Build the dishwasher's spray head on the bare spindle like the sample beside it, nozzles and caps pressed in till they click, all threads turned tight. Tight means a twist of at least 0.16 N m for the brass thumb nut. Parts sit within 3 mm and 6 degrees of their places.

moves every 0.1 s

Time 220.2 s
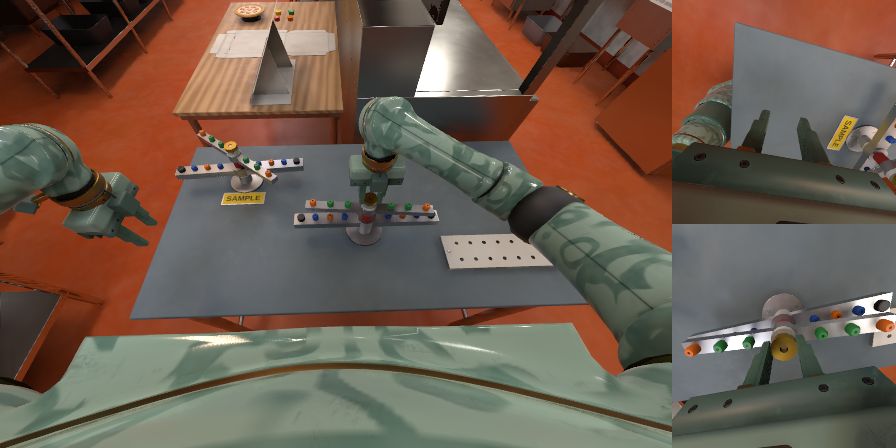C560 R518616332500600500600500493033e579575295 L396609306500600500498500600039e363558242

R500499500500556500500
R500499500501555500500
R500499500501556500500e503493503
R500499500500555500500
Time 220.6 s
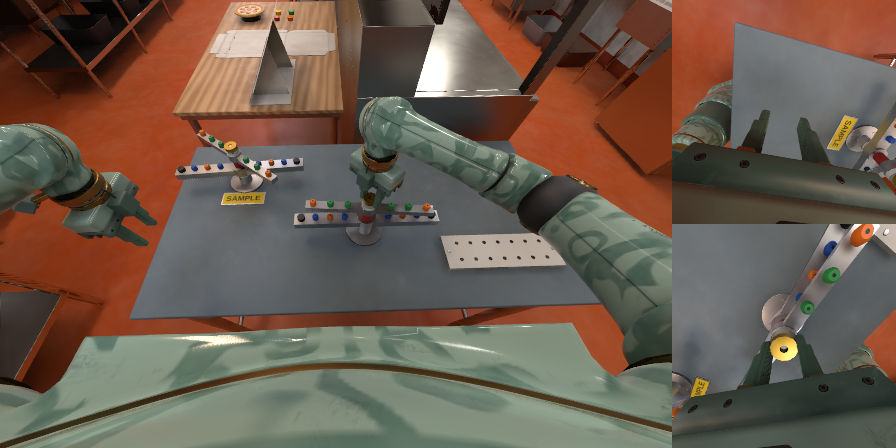C560 R519616332500600500562500422033e581571296 L396609306500600500498500600039e363558242

R499499500501554500500
R499499500501555500500
R499499500500555500500e503493503
R499499500501555500500
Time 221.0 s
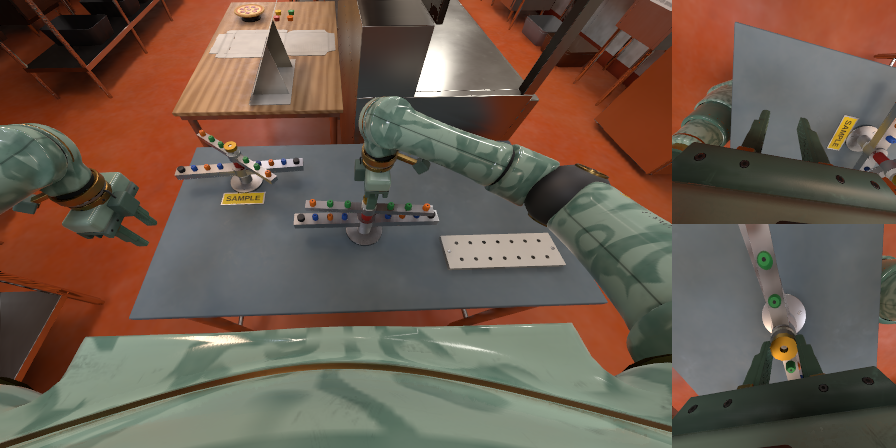C560 R518616332500600499486499401033e582567298 L396609306500600500498500600039e363557242

R499499500501556500500
R499499500501556500500
R499499500501556500500e502493502
R499499500501555500500
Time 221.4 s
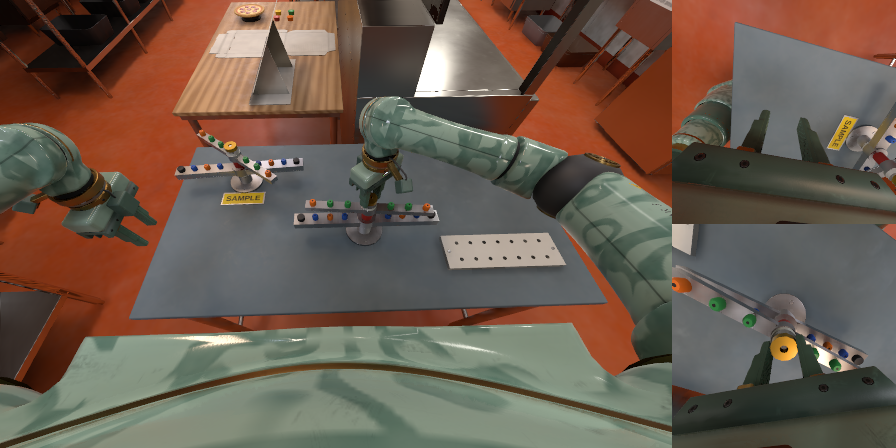C560 R518616332500600499418500443033e583564299 L396609306500600500498500600039e363558242

R499499500501555500500
R499499500501556500500
R499499500501555500500
R499499500501555500500e501494502
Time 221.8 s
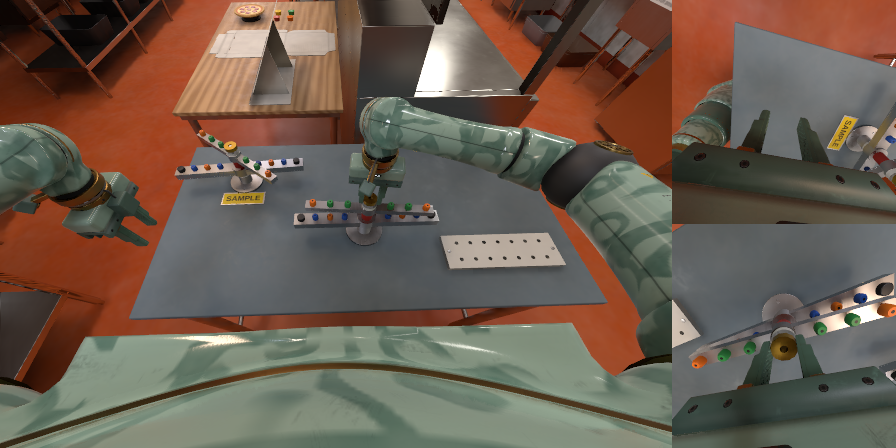C560 R518616332500600499402500522033e584560301 L396609306500600500498500600039e363558242

R499499500501555500500
R499499500501555500500
R499499500501551500511
R499499500500533500500
